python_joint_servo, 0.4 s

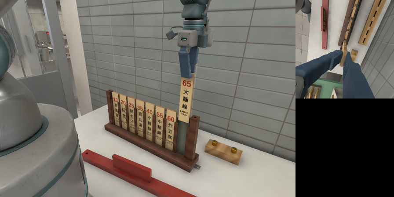R joints 6 26 106 0 47 67, 552 -52 368, 1 0 -100, 96 29 1, 8. Torso joints 310. Base. Camera 102 -425 534, 54 74 -40, 80 -60 0
arm.servo_j([0.102, 0.461, 1.852, 0.006, 0.818, 1.172])
arm.gripper.move(0.008)
torso.move(0.310)
base.move(0.000, 0.000, 0.000)

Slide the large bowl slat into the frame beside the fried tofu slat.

arm.servo_j([0.101, 0.560, 1.889, 0.007, 0.682, 1.172])
arm.gripper.move(0.000)
